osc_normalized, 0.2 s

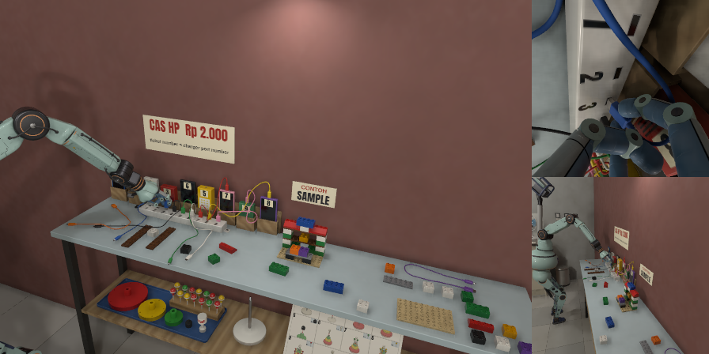R 520 -528 53, 47 -45 -76, 68 -36 64, 22, tips 0 28 101, 9 1 140, -18 8 146. Base. Camera -866 -1158 829, 91 13 -39, 15 -99 4

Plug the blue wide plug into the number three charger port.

[-0.013, 0.001, -0.001, 0.000, 0.000, 0.000, 0.90, 0.000, 0.000, 0.000, 0.000, 0.000, 0.000, 0.000, 0.000, 0.000, 0.000, 0.000, 0.000]
